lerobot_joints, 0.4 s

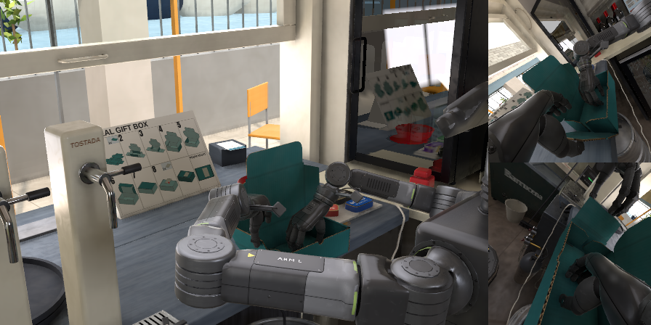R joints 65 34 -56 77 90 -76 -44, 536 -139 18, 0 0 -100, 21 98 0, 33, tips 15 23 124, 21 71 125, 4 71 125, -13 72 122, -28 73 109. L joints 96 42 -95 95 110 -31 -19, 533 44 140, 18 -34 -92, -43 82 -38, 66, tips 16 -7 124, 21 -88 126, 4 -88 125, -13 -88 122, -28 -90 109. Torso joints 379. Base. Camera -378 930 729, 70 -64 -31, -68 -73 -2
{"right_j1.pos": 65.3, "right_j2.pos": 34.2, "right_j3.pos": -55.9, "right_j4.pos": 76.8, "right_j5.pos": 90.4, "right_j6.pos": -75.9, "right_j7.pos": -44.4, "right_grip.pos": 34, "right_thumb_x.pos": 14.8, "right_thumb_y.pos": 22.8, "right_thumb_z.pos": 124.5, "right_index_x.pos": 20.9, "right_index_y.pos": 70.7, "right_index_z.pos": 125.4, "right_middle_x.pos": 4.5, "right_middle_y.pos": 70.6, "right_middle_z.pos": 125.0, "right_ring_x.pos": -12.7, "right_ring_y.pos": 71.6, "right_ring_z.pos": 121.7, "right_little_x.pos": -27.7, "right_little_y.pos": 73.2, "right_little_z.pos": 109.0, "left_j1.pos": 96.0, "left_j2.pos": 42.3, "left_j3.pos": -94.6, "left_j4.pos": 95.0, "left_j5.pos": 110.3, "left_j6.pos": -30.8, "left_j7.pos": -18.8, "left_grip.pos": 69, "left_thumb_x.pos": 15.8, "left_thumb_y.pos": -6.6, "left_thumb_z.pos": 124.5, "left_index_x.pos": 20.9, "left_index_y.pos": -88.0, "left_index_z.pos": 125.6, "left_middle_x.pos": 4.0, "left_middle_y.pos": -88.0, "left_middle_z.pos": 125.3, "left_ring_x.pos": -12.8, "left_ring_y.pos": -87.9, "left_ring_z.pos": 121.8, "left_little_x.pos": -27.7, "left_little_y.pos": -90.0, "left_little_z.pos": 109.0, "t1.pos": 379.5, "forward.pos": 0.0, "left.pos": 0.0, "turn_left.pos": 0.0}

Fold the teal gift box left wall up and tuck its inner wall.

{"right_j1.pos": 64.8, "right_j2.pos": 34.0, "right_j3.pos": -56.2, "right_j4.pos": 76.5, "right_j5.pos": 89.8, "right_j6.pos": -76.1, "right_j7.pos": -44.6, "right_grip.pos": 39, "right_thumb_x.pos": 14.6, "right_thumb_y.pos": 20.2, "right_thumb_z.pos": 125.0, "right_index_x.pos": 21.9, "right_index_y.pos": 74.3, "right_index_z.pos": 126.1, "right_middle_x.pos": 4.7, "right_middle_y.pos": 71.3, "right_middle_z.pos": 125.1, "right_ring_x.pos": -12.7, "right_ring_y.pos": 71.5, "right_ring_z.pos": 121.7, "right_little_x.pos": -27.7, "right_little_y.pos": 73.4, "right_little_z.pos": 109.0, "left_j1.pos": 90.4, "left_j2.pos": 52.2, "left_j3.pos": -87.1, "left_j4.pos": 93.1, "left_j5.pos": 124.2, "left_j6.pos": -39.8, "left_j7.pos": -39.7, "left_grip.pos": 70, "left_thumb_x.pos": 14.8, "left_thumb_y.pos": -5.6, "left_thumb_z.pos": 124.4, "left_index_x.pos": 20.9, "left_index_y.pos": -87.8, "left_index_z.pos": 125.6, "left_middle_x.pos": 4.0, "left_middle_y.pos": -87.8, "left_middle_z.pos": 125.3, "left_ring_x.pos": -13.3, "left_ring_y.pos": -88.2, "left_ring_z.pos": 121.8, "left_little_x.pos": -27.5, "left_little_y.pos": -90.5, "left_little_z.pos": 108.6, "t1.pos": 377.5, "forward.pos": 0.0, "left.pos": 0.0, "turn_left.pos": 0.0}
